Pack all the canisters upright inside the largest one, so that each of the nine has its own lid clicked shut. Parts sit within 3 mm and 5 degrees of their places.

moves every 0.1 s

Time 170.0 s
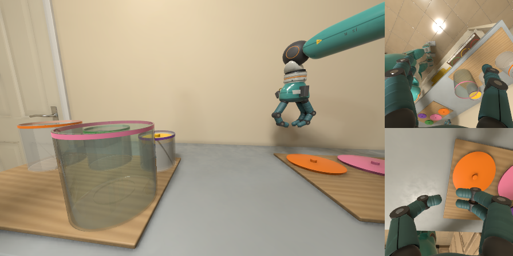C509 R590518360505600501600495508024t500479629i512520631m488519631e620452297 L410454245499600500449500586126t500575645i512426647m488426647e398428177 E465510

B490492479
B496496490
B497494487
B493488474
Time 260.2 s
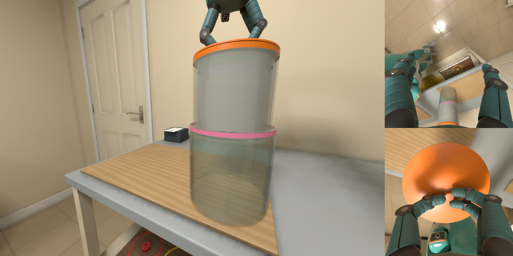C509 R525477320508600500599492494007t500486631i512512633m488508632e592437312 L410455245500600500449500586126t500575645i512426647m488426647e400428178 E465510

R500533499
R500533499t500519487i500479482m500486490e505508502
R500533499e504508502
R500532499e504510503
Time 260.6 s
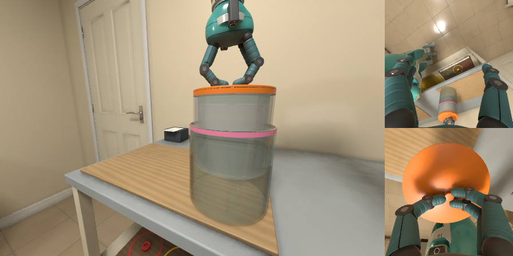C509 R525491319509600500599491494007t500486631i512512633m488508632e594441313 L410455245500600500449500586126t500575645i512426647m488426647e400428178 E465510

R500532499e502509503
R500528499e501508503
R500522499e499507503
R500514499e500505502
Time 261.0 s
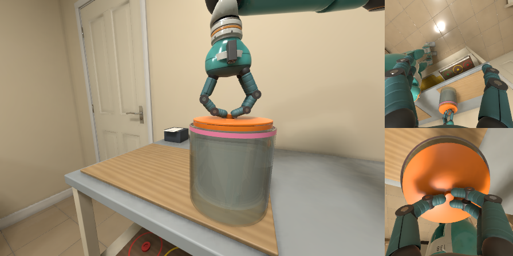C509 R525507319509600499599491494007t500486631i512512633m488508632e594446315 L410455245500600500449500586126t500575645i512426647m488426647e400428178 E465510

R500507500e499500500
R500502499
hold
hold
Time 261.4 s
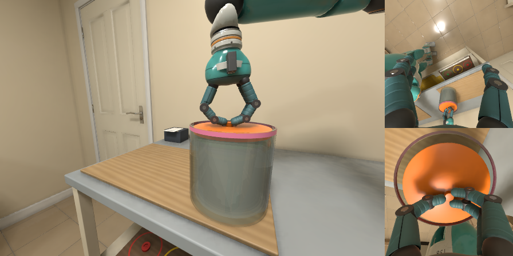C509 R525510319508600500599492494007t500486631i512512633m488508632e594446315 L410455245500600500449500586126t500575645i512426647m488426647e400428178 E465510

hold
hold
R500496500
hold
